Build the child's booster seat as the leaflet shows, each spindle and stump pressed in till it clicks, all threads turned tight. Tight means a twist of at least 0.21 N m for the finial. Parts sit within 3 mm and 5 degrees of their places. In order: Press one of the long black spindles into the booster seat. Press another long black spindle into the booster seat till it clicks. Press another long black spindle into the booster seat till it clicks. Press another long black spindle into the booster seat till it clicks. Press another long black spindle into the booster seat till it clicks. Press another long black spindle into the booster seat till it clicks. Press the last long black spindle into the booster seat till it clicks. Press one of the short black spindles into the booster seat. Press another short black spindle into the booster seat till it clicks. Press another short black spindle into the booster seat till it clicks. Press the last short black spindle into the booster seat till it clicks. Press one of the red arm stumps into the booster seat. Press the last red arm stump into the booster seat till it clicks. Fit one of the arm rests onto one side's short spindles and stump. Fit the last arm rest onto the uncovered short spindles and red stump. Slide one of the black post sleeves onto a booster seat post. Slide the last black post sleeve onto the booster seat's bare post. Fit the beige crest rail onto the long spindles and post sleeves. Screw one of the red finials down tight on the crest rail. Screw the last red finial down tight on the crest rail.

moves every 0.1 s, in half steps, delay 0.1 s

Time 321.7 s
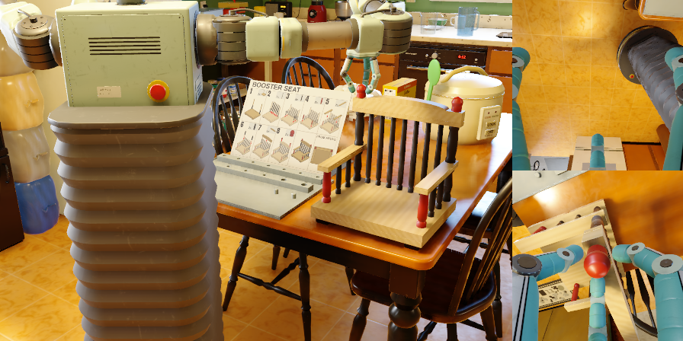C521 R568594648500600500598500519033t500475647i521512646m479512647e569545577 L364564685500600500600500497142t500582647i571459647m429459647e315517635

R499496498500426500500t500505500i496497500m502499500
R496496498500468500500t500501499i499499499m502499499
Rt500512494i484490491m516491491
Rt500522488i473484482m528484482
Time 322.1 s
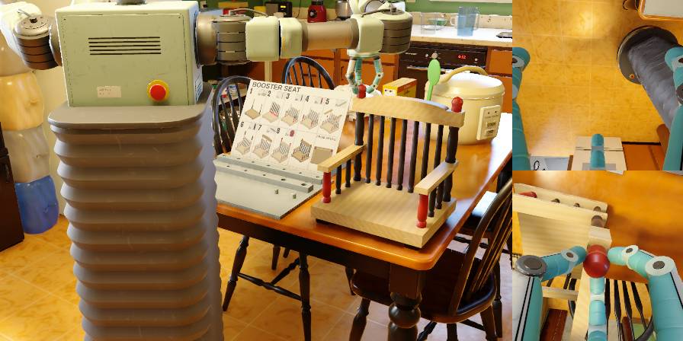C521 R568594648500600500581500559027t500478647i517511647m481510647e569545577 L364564685500600500600500497142t500582647i571459647m429459647e315517635

Rt500526486i469482478m532482477
Rt500527485i469481476m534482475
hold
R497490497
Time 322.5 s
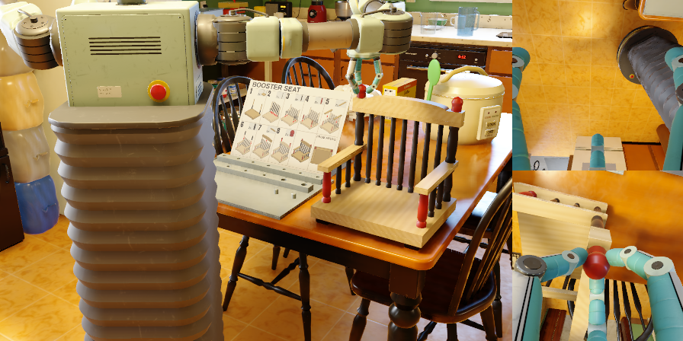C521 R568595648500600500581500559023t500480646i516509645m483509646e569545577 L364564685500600500600500497142t500582647i571459647m429459647e315518635

Rt500526485i469482477m533482476
Ri470482477m532482476
hold
Rt500525486i470483478m532483477
R496490495
hold
R497490497500512500500
R497490497500552500500
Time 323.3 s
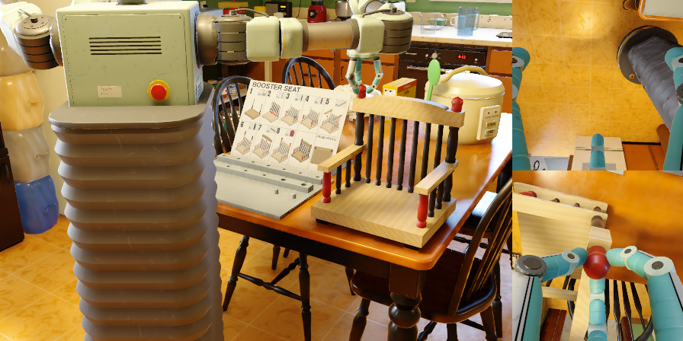C521 R568595648500600500581500558023t500480646i516509646m483509646e569545577 L364564686500600500600500497142t500582647i571459647m429459647e315517635

R497490497500598500500
R496490495502634499500
R497490497502648499500
R496490498502652499500
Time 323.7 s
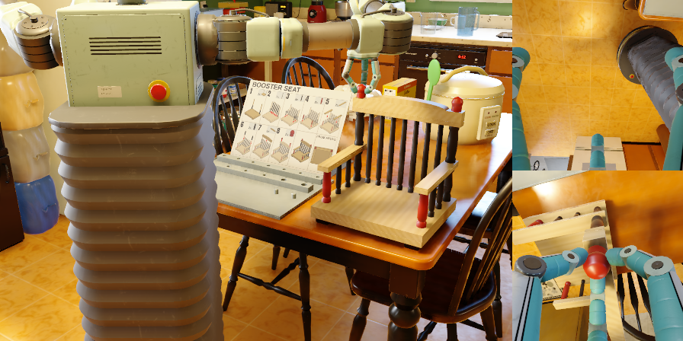C521 R568595648500600500600500499023t500480646i516509646m483510646e569546577 L364564685500600500600500497142t500582647i571459647m429459647e315518635

R496490498500652500500
R496490498500652500500
R496490498502652499500
R496490498502652499500
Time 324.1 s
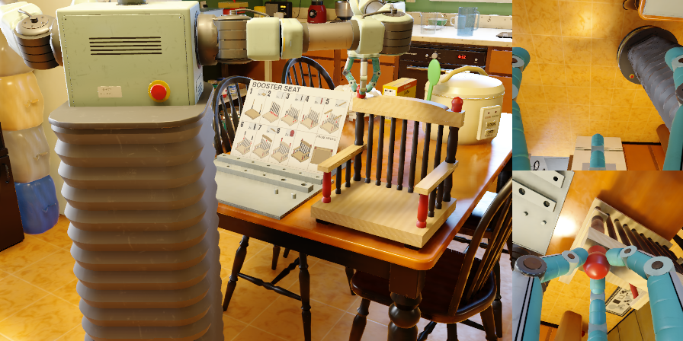C521 R568595647500600499572500431023t500480646i516509646m483510646e569546577 L364564685500600500600500497142t500582647i571459647m429459647e315518635

R496490498502652499500t500524487m531482478
R496490498500652500500
R496490498500652500500i470484478m530482478
R496490498500652500500t500523487i470484479
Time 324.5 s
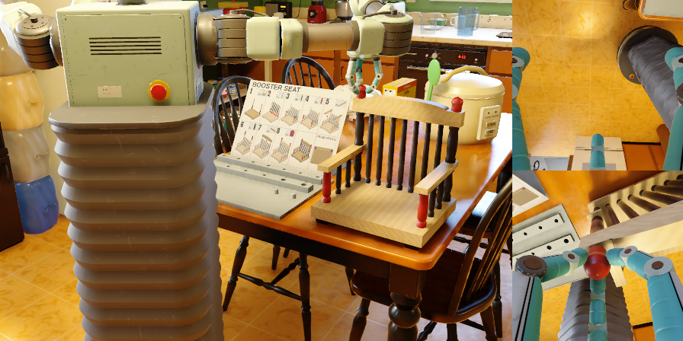C521 R568595647500600500494500400023t500480646i516510646m483510646e569546577 L364564685500600500600500497142t500582647i571459647m429459647e315518635

R497490500502652499500
R497490500502652499500
R497490500502652499500m529482479
R497490500500652500500
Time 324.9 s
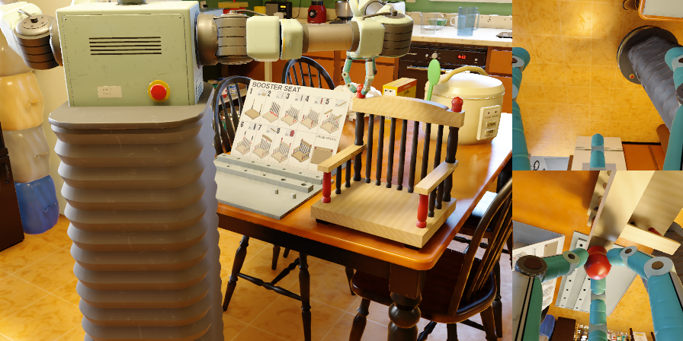C521 R568595647500600500421500439023t500480646i516510646m483510646e569547577 L364564685500600500600500497142t500582647i571459647m429459647e315518635

R497490500500652500500
R499490498500652500500e501500510
R499490498502652499500e501498507
R499490498502652499500e501498507
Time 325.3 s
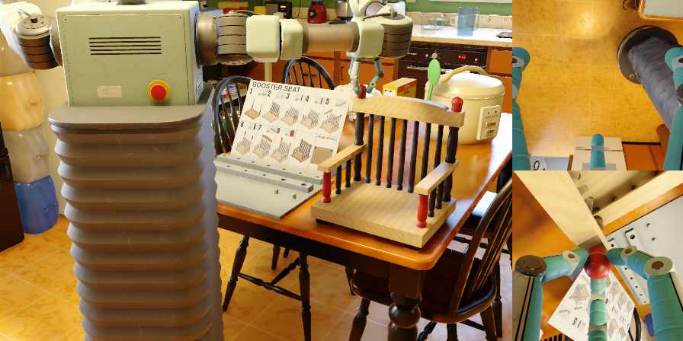C521 R568595647499600499402499521023t500480646i516510646m483510646e569547578 L364564685500600500600500497142t500582647i571459647m429459647e315518635

R499490498502652499500e498500507
R499490498500652500500t500522488i470485479
R499490498500652500500t500516492i478489487m521487487
R499490498500652500500t500505498i493497497m507496497
